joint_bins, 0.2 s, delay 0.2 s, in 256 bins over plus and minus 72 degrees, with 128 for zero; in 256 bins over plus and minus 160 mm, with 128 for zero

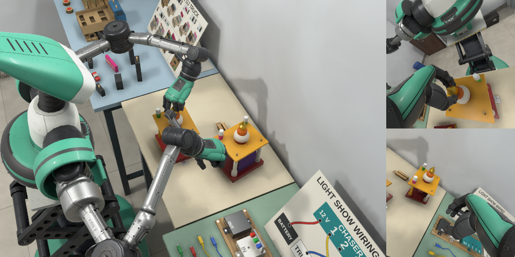R joints 105 86 -69 128 -97 84 -138, 437 -300 283, 0 0 -100, 100 0 0, 25, tips 14 27 125, 24 67 125, 6 67 125, -10 41 66, -21 39 59. L joints 105 18 -85 75 131 -102 -92, 440 -1 222, 0 0 -100, 91 41 0, 18, tips 15 -30 124, 24 -63 125, 6 -63 125, -10 -43 56, -22 -42 51. Torso joints 219. Base. Camera 126 -907 1265, 25 59 -77, 92 -39 0

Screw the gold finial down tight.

128 128 128 128 128 128 128 66 128 128 128 128 128 128 128 128 128 128 128 128 128 128 128 128 132 128 132 129 135 137 59 128 129 128 128 127 128 128 127 128 128 128 128 128 128 128 128 128 128 128
